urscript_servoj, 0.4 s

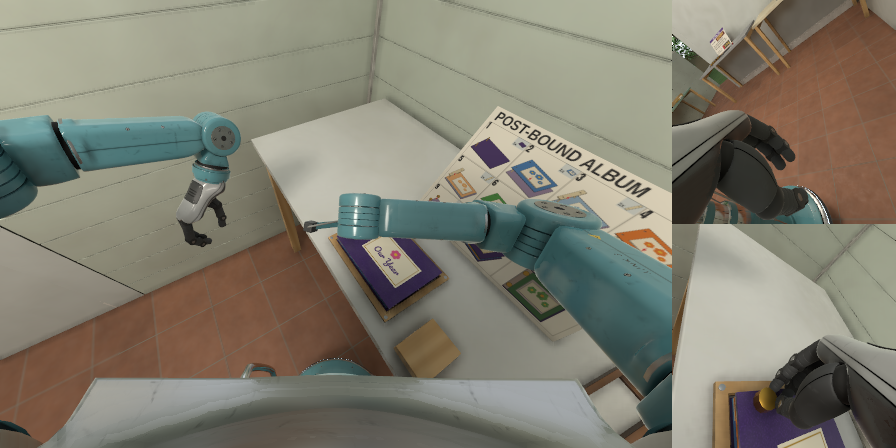R joints 68 19 -86 110 25 -100 96, 461 -44 887, 1 -1 -100, 98 -20 1, 0, tips 9 46 120, 24 60 125, 6 56 125. L joints 97 38 -107 87 102 -108 -162, 431 287 928, 0 0 -100, 86 -52 0, 33, tips 15 -23 124, 24 -70 125, 7 -71 126. Torso joints 315. Base. Head 0 54. Camera 138 -1 1360, 58 0 -81, 0 -100 0
servoj([1.1954, 0.3397, -1.4999, 1.9218, 0.4446, -1.7371, 1.6708]) # right
rq_move(255) # right
set_thumb([0.009, 0.046, 0.120]) # right
set_index([0.024, 0.060, 0.125]) # right
set_middle([0.006, 0.056, 0.125]) # right
servoj([1.6874, 0.6594, -1.8702, 1.5193, 1.7860, -1.8856, -2.8255]) # left
rq_move(168) # left
set_thumb([0.015, -0.023, 0.124]) # left
set_index([0.024, -0.070, 0.125]) # left
set_middle([0.007, -0.071, 0.126]) # left
set_torso([0.315])
set_base([0.000, 0.000, 0.0000])
set_head([0.0013, 0.9480])

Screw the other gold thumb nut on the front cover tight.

servoj([1.1964, 0.3523, -1.5234, 1.9288, 0.4540, -1.6305, 1.5757]) # right
rq_move(217) # right
set_thumb([0.015, 0.030, 0.124]) # right
set_index([0.024, 0.066, 0.126]) # right
set_middle([0.006, 0.065, 0.125]) # right
servoj([1.6874, 0.6624, -1.8704, 1.5183, 1.7848, -1.8850, -2.8299]) # left
set_base([0.000, 0.000, 0.0002])
